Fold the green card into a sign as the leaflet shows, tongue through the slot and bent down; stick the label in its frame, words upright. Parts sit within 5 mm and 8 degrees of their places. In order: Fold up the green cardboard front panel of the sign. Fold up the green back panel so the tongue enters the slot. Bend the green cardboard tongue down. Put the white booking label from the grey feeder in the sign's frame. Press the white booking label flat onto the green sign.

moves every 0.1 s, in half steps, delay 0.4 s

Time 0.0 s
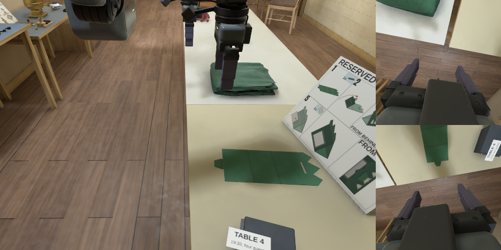C539 R524568382500600500504500400094e450482373 L502581484500600500504500400094e500488555

hold
B500500496
B501500486
B503501473
B505501460
B506502449
B506502440
B507502433
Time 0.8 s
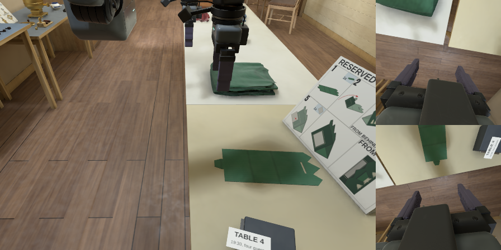C539 R520568378500600500499500400094e446482372 L502581481500600500499500400094e503488552

B508501428
B508501427
B508502428
B507502431
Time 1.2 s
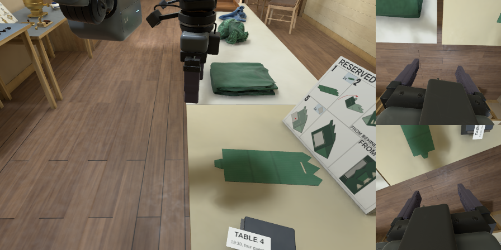C539 R500568364500600500482500402094e426482371 L501581468500600500481500402094e514488538

B506502437
B506501446
B505501456
B503501468
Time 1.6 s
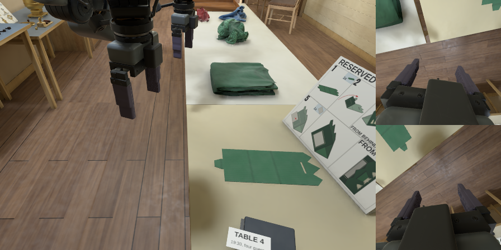C539 R472568350500600500460500408094e402482374 L496581452500600500460500408094e525488517

B502501481
hold
hold
hold
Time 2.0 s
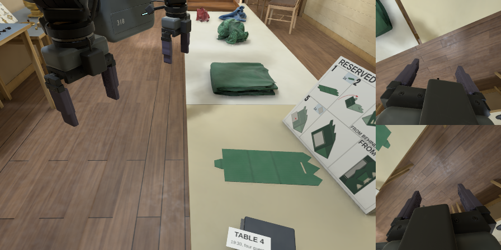C539 R453568345500600500448500415094e387482378 L491581442500600500448500415094e529488503

hold
hold
hold
R496500498
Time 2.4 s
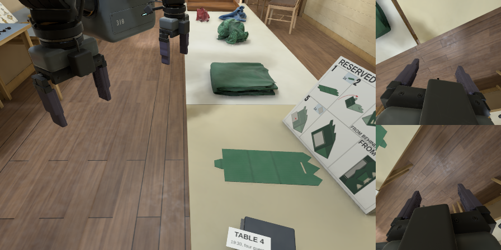C539 R452568345500600500447500415094e386482379 L491581442500600500447500415094e529488502

R492502495501502497500
R488504493501506497500
R483506492501506497500
R481506489501508494500
R475510487502510492500
R474512489502510492500
